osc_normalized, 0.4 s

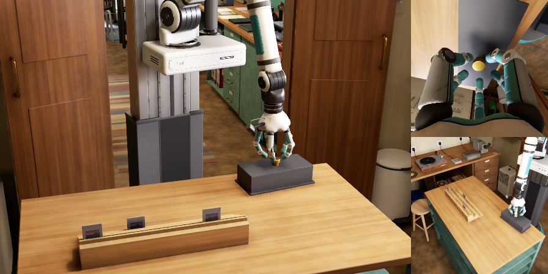R 472 149 107, 3 9 -100, -69 72 4, 50, tips 0 -33 146, 31 -10 146, 19 27 147, -20 27 147, -31 -10 147. Base. Camera 1882 -836 858, -82 42 -38, 46 89 0

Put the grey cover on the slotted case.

[-0.356, -0.109, 0.423, 0.000, 0.000, 0.000, 0.36, 0.000, 0.000, 0.000, 0.000, 0.000, 0.000, 0.000, 0.000, 0.000, 0.000, 0.000, 0.000, 0.000, 0.000, 0.000, 0.000, 0.000, 0.000]
